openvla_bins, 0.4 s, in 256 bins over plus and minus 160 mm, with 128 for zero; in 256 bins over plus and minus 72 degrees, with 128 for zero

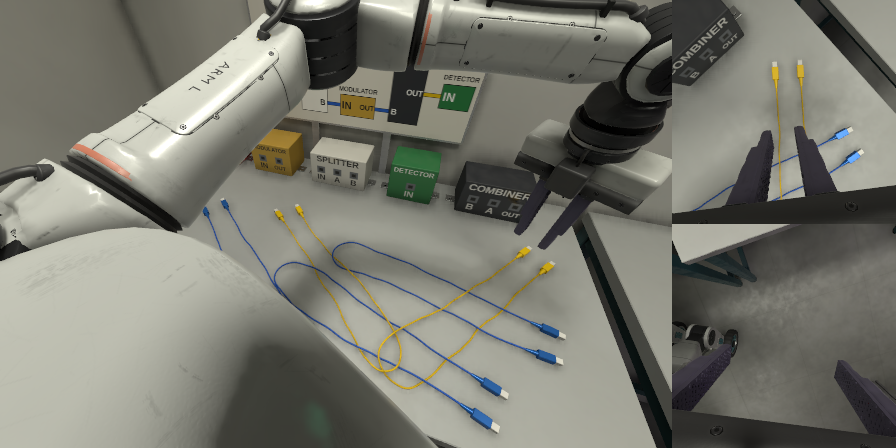R 534 379 -66, 0 71 71, 71 50 -50, 128. L 316 14 431, 16 61 78, 61 56 -56, 27. Base. Head 45 45. Camera 454, 0 -71 -71

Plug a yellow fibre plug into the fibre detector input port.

128 128 128 128 128 128 255 175 134 191 133 137 127 54 128 128 128 128 128
